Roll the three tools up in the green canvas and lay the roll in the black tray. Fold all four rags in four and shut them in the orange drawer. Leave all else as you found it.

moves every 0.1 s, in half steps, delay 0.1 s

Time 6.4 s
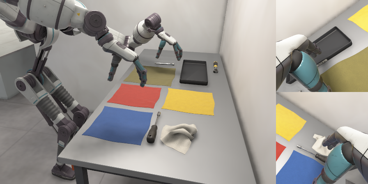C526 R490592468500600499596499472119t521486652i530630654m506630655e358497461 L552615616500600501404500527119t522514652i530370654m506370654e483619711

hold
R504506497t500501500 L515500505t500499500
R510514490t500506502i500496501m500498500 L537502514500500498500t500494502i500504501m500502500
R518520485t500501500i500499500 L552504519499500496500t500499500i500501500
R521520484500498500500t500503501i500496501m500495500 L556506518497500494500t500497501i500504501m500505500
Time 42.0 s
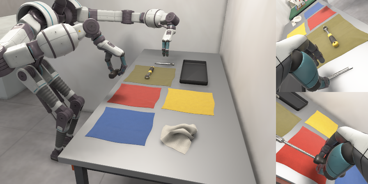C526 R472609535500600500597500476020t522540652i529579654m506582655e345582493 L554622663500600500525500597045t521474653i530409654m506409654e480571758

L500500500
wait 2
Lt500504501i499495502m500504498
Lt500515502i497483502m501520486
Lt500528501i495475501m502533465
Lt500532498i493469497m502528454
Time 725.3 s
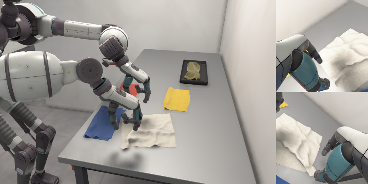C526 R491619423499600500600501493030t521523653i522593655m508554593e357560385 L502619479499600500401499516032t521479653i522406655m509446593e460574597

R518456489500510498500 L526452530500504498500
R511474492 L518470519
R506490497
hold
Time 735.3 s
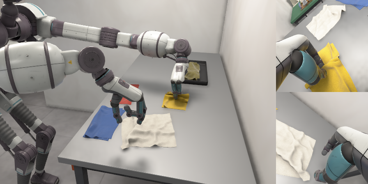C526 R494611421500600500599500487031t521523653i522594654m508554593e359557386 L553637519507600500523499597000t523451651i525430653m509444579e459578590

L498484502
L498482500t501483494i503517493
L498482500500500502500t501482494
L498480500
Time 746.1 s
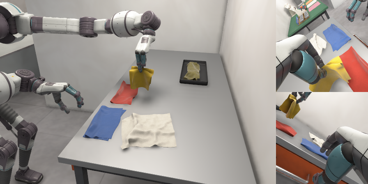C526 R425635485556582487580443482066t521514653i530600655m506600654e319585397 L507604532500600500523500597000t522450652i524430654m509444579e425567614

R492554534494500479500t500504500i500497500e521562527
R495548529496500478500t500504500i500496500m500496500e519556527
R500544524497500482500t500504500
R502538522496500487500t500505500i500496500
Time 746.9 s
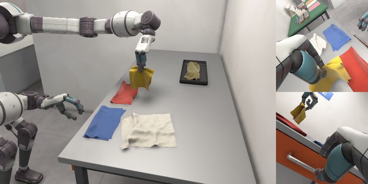C526 R425653497574565483563424485042t522527652i530588654m506592654e326606407 L507604532500600500523500597000t522450652i524430654m509444579e425567614

R506528511496500489500t500500501i500499500m500499500e512526520
R506526509496500491500t500502500i500498500m500499500e509524517
R505516503499500492500t500509498i500494499m500496499e506514511
Rt500501500i501500500m500501500
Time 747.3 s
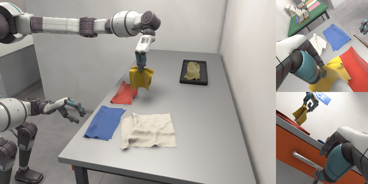C526 R426658499579558482557419487043t522526653i530588654m506591654e328611411 L507604532500600500523500597000t522450652i524430654m509444579e425567614

Ri500502500m500499500
Ri500504501m500500501
hold
hold
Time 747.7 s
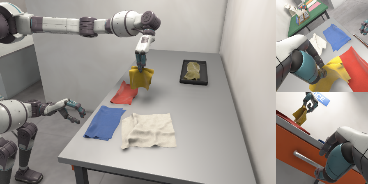C526 R426659499580557482556418487041t522527653i530589655m506590654e329612411 L507604532500600500523500597000t522450652i524430654m509444579e425567614

hold
R516508497i500499500m500499500
R531518494t500501500m500498500
R538522495i500499500
R536520495t500502500i500498500m500498500e518502511
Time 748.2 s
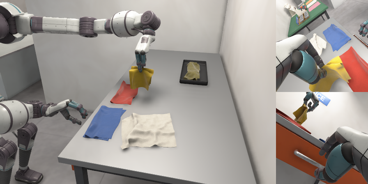C526 R429661499580557482556418487041t522527653i530588655m506589655e330612412 L506604532500600500523500597000t522450652i524430654m509444579e425567614

R530516497m500499500
R526514495t500502500m500499500
R520512496i500499500m500499500
R516510497i500499500m500498500
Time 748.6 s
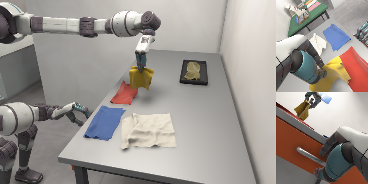C526 R436664498580557482556418487037t522529653i530587655m506587655e333613414 L507604532500600500523500597000t522450652i524430654m509444579e425567614

R512506498t500503499i500497499
R508504499t500501500i500499500
hold
hold
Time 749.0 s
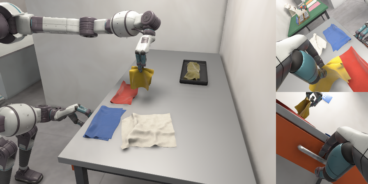C526 R439666498580557482556418487033t522531653i530584654m506585655e333613415 L507604532500600500523500597000t522450652i524430654m509444579e425567614

Rt500501500i500498500m500498500
Rt500505500i500495500m500495500
Ri500494500m500495500
Rt499505500i500494500m500495500
Rt499504500i500494500m500495500
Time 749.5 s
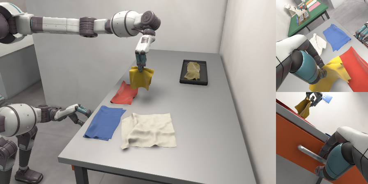C526 R439666498580557482556418487026t522534653i530581655m506581655e333613415 L507604532500600500523500597000t522450652i524430654m509444579e425567614

Rt500504500i500494500m500495500
Rt500504500i500494500m500495500
Rt500504500i500496500m500495500
Rt500505500i500499500m500498500
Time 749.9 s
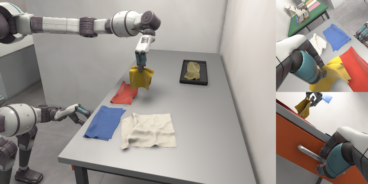C526 R439666498580557482556418487015t521539653i530574655m506575655e333613415 L507604532500600500523500597000t522450652i524430654m509444579e425567614

Rt500505500i500500499m500500499
Rt500505500
Rt500505500
Rt500505500
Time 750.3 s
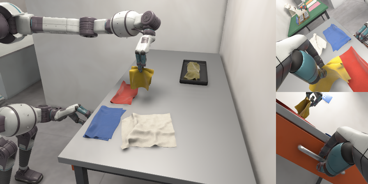C526 R439666498580557482556418487009t522545653i530574655m506575655e333613415 L507604532500600500523500597000t522450652i524430654m509444579e425567614

Rt500506498i500495499m500498499
Rt502518493i500486495m500493497
Rt503529486i499479491m501489495
Rt504531485i499478491m501488495
hold
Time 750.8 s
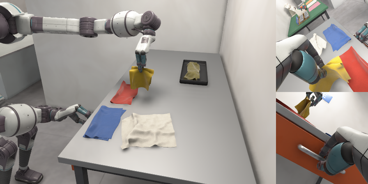C526 R439666497580557482556418487003t522549653i530572654m506573654e333614415 L507604532500600500523500597000t522450652i524430654m509444579e425567614

hold
Rm500496498
hold
hold
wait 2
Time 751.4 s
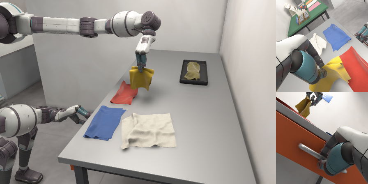C526 R439667497580557482556418487000t522551651i529567653m506567652e333614415 L507604532500600500523500597000t522450652i524430654m509444579e425567614

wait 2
R498494500
R498498500
R494498501
R492496501
R489496504t503527488i500483493m500496498e502494498
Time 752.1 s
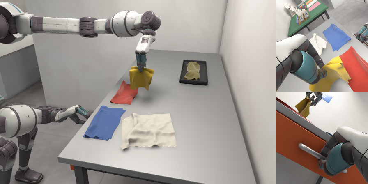C526 R439668497580557482555418487000t522552651i529567653m506567651e333614415 L507604532500600500523500597000t522450652i524430654m509444579e425567614

R483496505
R479496506
R477496506
R477494506
